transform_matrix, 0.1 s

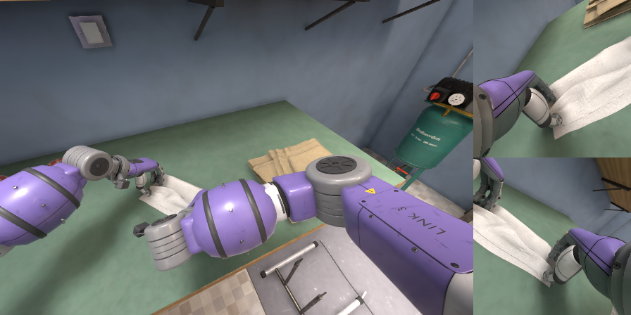R 469 46 25, 23 -9 -97, 89 -37 25, 32, tips 15 24 124, 21 70 126, 4 70 125, -13 70 121. L 590 225 16, 1 -1 -100, -86 50 -2, 35, tips 15 -20 125, 21 -68 126, 4 -72 125, -12 -64 122. Base. Head -5 42. Camera 176 -8 497, 74 -6 -67, -9 -100 0
right matrix: 0.385 0.893 0.232 0.469 0.923 -0.374 -0.090 0.046 0.007 0.249 -0.968 0.025; gripper: 0.032; thumb: 0.015 0.024 0.124; index: 0.021 0.070 0.126; middle: 0.004 0.070 0.125; ring: -0.013 0.070 0.121
left matrix: -0.502 -0.865 0.014 0.590 -0.865 0.502 -0.011 0.225 0.003 -0.017 -1.000 0.016; gripper: 0.035; thumb: 0.015 -0.020 0.125; index: 0.021 -0.068 0.126; middle: 0.004 -0.072 0.125; ring: -0.012 -0.064 0.122
base: 0.000 0.000 0.000
head: -0.087 0.734

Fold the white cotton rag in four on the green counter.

right matrix: 0.395 0.905 0.156 0.471 0.918 -0.391 -0.061 0.045 0.006 0.168 -0.986 0.023; gripper: 0.052; thumb: 0.015 0.012 0.124; index: 0.021 0.081 0.125; middle: 0.004 0.081 0.125; ring: -0.013 0.082 0.122
left matrix: -0.503 -0.864 0.015 0.590 -0.864 0.502 -0.013 0.226 0.004 -0.019 -1.000 0.012; gripper: 0.033; thumb: 0.015 -0.021 0.125; index: 0.021 -0.067 0.125; ring: -0.012 -0.065 0.122
